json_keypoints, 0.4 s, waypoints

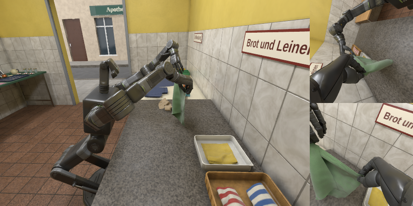R 580 -112 297, 20 35 -92, 95 15 27, 0, tips 15 42 124, 22 50 126, 6 49 126, -13 47 121, -28 49 109. L 568 94 344, 40 -16 -90, 37 93 0, 0, tips 11 -45 123, 22 -49 125, 6 -53 127, -13 -47 121, -28 -49 109. Base. Camera 381 -968 604, 1 91 -41, 100 -3 -3
{"right": {"points": [555.6, -153.7, 406.4, 570.2, -113.4, 293.9, 589.2, -110.4, 299.2], "thumb": [15.1, 41.8, 124.3], "index": [21.6, 49.8, 125.5], "middle": [5.6, 49.5, 125.6], "ring": [-12.6, 47.0, 121.4], "little": [-28.1, 49.1, 109.5]}, "left": {"points": [520.3, 113.2, 452.8, 571.7, 103.7, 344.3, 564.2, 85.2, 344.3], "thumb": [11.5, -45.4, 123.5], "index": [22.1, -49.0, 125.3], "middle": [5.7, -53.2, 126.5], "ring": [-12.5, -47.4, 121.1], "little": [-27.9, -49.2, 109.1]}, "base": [0.0, 0.0, 0.000]}

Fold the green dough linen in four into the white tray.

{"right": {"points": [535.9, -140.9, 435.5, 561.0, -114.7, 320.7, 580.0, -112.1, 327.2], "thumb": [19.7, 75.7, 106.0], "index": [18.4, 28.7, 114.8], "middle": [5.0, 38.9, 119.9], "ring": [-12.6, 47.5, 121.3], "little": [-27.5, 49.5, 109.4]}, "left": {"points": [521.3, 117.9, 444.6, 570.6, 108.2, 335.2, 562.9, 89.7, 335.2], "thumb": [19.3, -77.8, 105.7], "index": [18.5, -29.7, 115.0], "middle": [5.1, -40.7, 119.9], "ring": [-12.5, -47.3, 121.1], "little": [-27.9, -49.1, 109.1]}, "base": [-0.2, -0.6, 0.000]}
